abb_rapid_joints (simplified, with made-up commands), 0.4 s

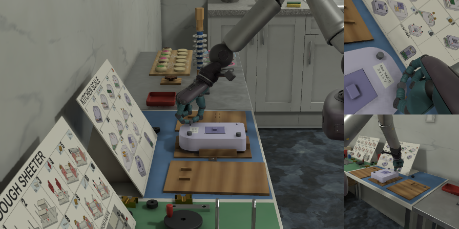R joints 31 46 48 107 -25 10 -25, 553 139 62, 3 3 -100, 69 72 4, 3, tips 18 33 106, 19 59 108, 7 44 65, -10 43 57, -22 41 52. Torso joints 638. Base. Camera 60 1636 641, 33 -89 -33, -94 -34 -2
MoveAbsJ [31.0,46.1,48.0,106.5,-25.1,9.9,-24.5], v10, fine, tool0;
g_MoveTo 3.3;
Set_thumb [17.6,33.3,106.1];
Set_index [18.7,59.0,107.7];
Set_middle [6.7,44.2,64.8];
Set_ring [-9.7,42.6,57.0];
Set_little [-21.7,40.8,52.2];
Set_torso [638.0];
Set_base [0.0,0.0,0.0];

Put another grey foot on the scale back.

MoveAbsJ [30.7,46.3,47.2,106.5,-25.0,9.4,-24.3], v10, fine, tool0;
g_MoveTo 0.5;
Set_thumb [17.6,35.8,104.5];
Set_index [18.9,55.7,106.1];
Set_middle [6.7,44.2,64.7];
Set_ring [-9.8,42.8,56.8];
Set_little [-21.4,40.8,52.2];
